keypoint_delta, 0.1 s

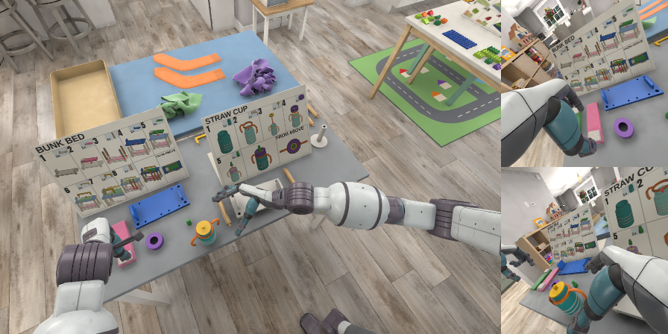R -70 795 305, -72 50 -48, -55 1 83, 119, tips 21 -13 152, 30 128 154, 6 130 154. L -383 739 191, 0 100 0, 69 0 -72, 47, tips 21 -12 153, 21 -104 155, 8 -55 93. Camera 896, 1 85 53, 100 -1 0

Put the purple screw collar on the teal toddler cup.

R499500499498501505503501497t500503501i500500500m500499500 L501501501504500498498500504t500500500i500501500m500500500
